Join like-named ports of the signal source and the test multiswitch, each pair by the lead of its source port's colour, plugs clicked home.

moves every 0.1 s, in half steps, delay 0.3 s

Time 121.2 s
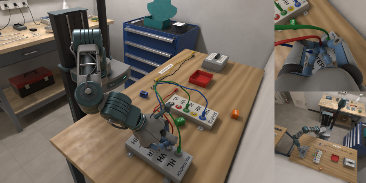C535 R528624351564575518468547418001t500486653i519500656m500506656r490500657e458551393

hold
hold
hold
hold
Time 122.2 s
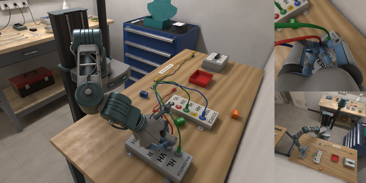C535 R527626351563576517467547418001t500486653i519500656m500506656r490500657e459551393

R501520498t500526482i455500462m500456454r547500453
R501520498t500529478i452500456m500453447r550500446
R501522498
R501522498m500454448
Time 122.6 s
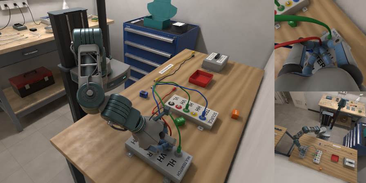C535 R527628351563576517467546417001t500486653i519500656m500505656r490500657e459551393

R501520498501500503500
R501522498
hold
hold
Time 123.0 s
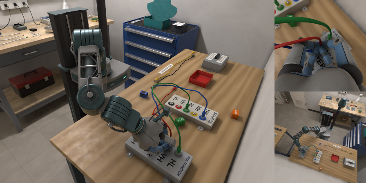C535 R527629351564575517467546417000t500486653i519500656m500505656r490500657e459552392

R498524499
hold
R498522499t500528479i453500457m500454449r549500447
R498516499t500522486i460500469m500464464r540500462
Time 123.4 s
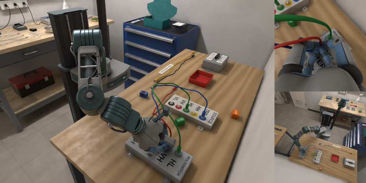C535 R527629351564575517468546417000t500486653i519500656m500505656r490500657e459552392

R495506497502500504500t500505497i482500490m500491489r514500487
R481498494t500491504i503500501m500516501r489500499
R463490488t500488505i506500502m500521503r485500501
R448476486t500488504i508500502
R448468486t500491503i506500502
